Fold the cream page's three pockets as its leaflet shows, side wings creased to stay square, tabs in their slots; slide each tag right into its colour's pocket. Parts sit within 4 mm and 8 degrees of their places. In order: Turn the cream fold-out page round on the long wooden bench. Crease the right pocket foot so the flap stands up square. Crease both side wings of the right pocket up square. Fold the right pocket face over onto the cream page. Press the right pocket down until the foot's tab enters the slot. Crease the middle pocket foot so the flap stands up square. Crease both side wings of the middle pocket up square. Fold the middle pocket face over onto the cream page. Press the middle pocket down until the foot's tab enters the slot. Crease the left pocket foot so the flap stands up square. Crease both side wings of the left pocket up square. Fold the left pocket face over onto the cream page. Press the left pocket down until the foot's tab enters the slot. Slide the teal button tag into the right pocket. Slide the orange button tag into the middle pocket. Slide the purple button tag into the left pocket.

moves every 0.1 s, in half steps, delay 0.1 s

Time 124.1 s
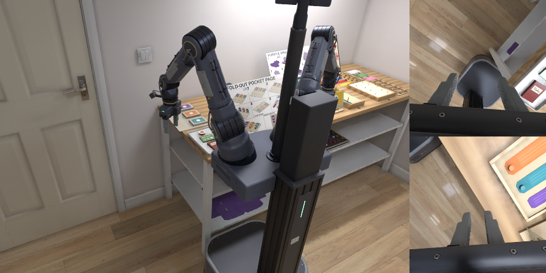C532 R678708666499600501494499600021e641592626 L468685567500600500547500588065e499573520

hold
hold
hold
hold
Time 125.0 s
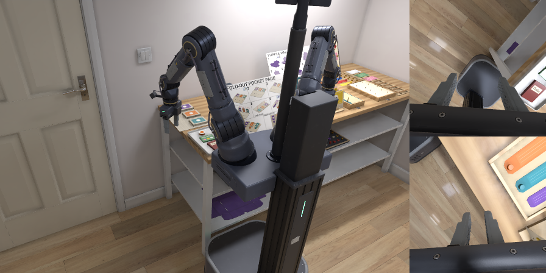C532 R678708668500600501494499600021e641593627 L468685567500600500547500588065e500573520

R476498583500460500500
R478518583500448498500
R480542572500444498500
R486562546500452500500
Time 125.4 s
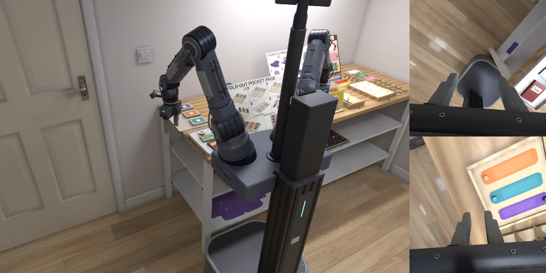C532 R673709684500600500469500595021e640599634 L468685567500600500547500588065e500573520

R493570524500464500500
R498560509502480500500e504542526
R499544504
R498522500
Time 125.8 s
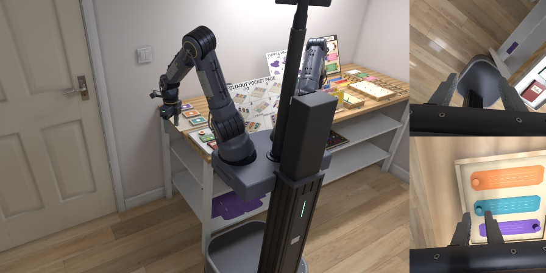C532 R671722691500600500444500583021e642611641 L468685567500600500547500588065e500573520

R500506498
hold
hold
R500506498
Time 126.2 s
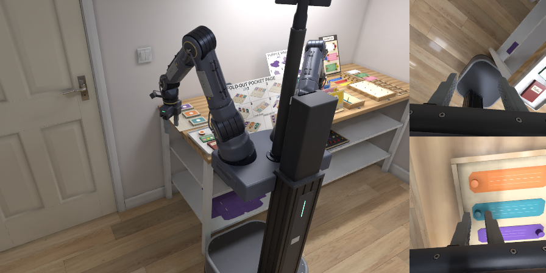C532 R671726692500600500444500583021e642613643 L468685567500600500547500588065e500573520

R501514498
R501514498
R500510498500500500500
hold
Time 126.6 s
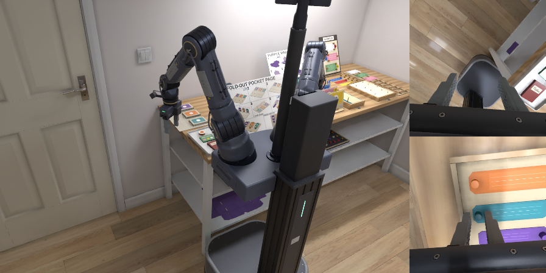C532 R671728692500600500444500583021e642614643 L468685567500600500547500588065e500573520

hold
hold
R500498498500500500493
hold
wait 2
